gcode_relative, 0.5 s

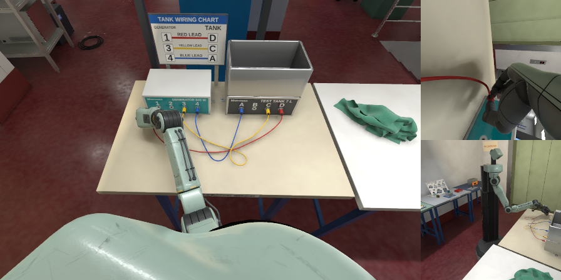R 408 618 52, 63 43 -64, -61 79 -7, 2, tips 23 41 128, 25 70 131, 8 54 75, -13 52 67. Base. Head 39 55. Camera 86 46 741, 45 37 -81, 63 -78 0

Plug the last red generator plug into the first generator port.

G91 G1 X6.1 Y5.1 Z-3.8 A-0.4 B-0.2 C0.2 S0.0
M100 (thumb) 0.0 -3.8 2.0
M100 (index) -1.6 4.0 3.0
